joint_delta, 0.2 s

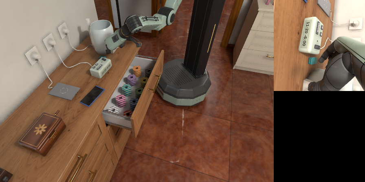R joints -29 51 62 -45 -97 3, 751 188 318, -15 -64 -75, 99 -5 -16, 41, tips 19 15 148, 20 97 150, 8 52 89, -14 48 79. Torso joints 551. Camera 998 1143 981, -24 -63 -74, -91 42 -6

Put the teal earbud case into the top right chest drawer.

R539517464516522627499t500501500i500500500m500499500r500500499
